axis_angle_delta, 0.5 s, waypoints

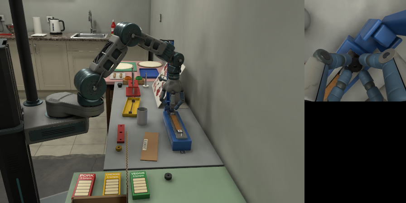R 601 -100 90, 0 0 -100, 88 -48 0, 26, tips 0 -22 158, 22 0 157, 0 23 158, -22 0 158. Base. Camera -41 -1092 608, 43 82 -39, 89 -45 3

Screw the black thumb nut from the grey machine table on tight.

position: 0.0 0.0 0.0; rotation: 0.00 0.00 1.00 58.8; gripper: 3.1; thumb: 0.0 -0.3 -0.1; index: 0.3 0.0 0.0; middle: 0.0 0.1 -0.1; ring: -0.1 0.0 -0.1
base: 0.0 0.0 0.0
